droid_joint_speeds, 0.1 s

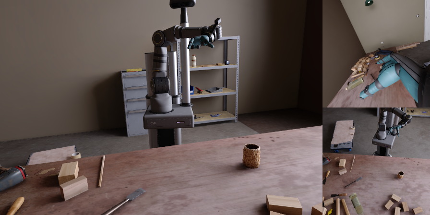R joints -17 -4 43 98 112 -93 -9, 399 203 485, 91 7 -41, 8 -100 0, 61, tips 13 -11 103, 13 89 104, 5 37 67. Torso joints 520. Camera 1392 94 477, -97 -7 -24, -6 100 -6

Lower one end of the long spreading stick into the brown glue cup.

[0.00, 0.00, 0.00, 0.00, 0.00, 0.00, 0.00, 0.24, 0.000, 0.000, 0.000, 0.000, 0.000, 0.000, -0.001, 0.011, -0.009, 0.000]
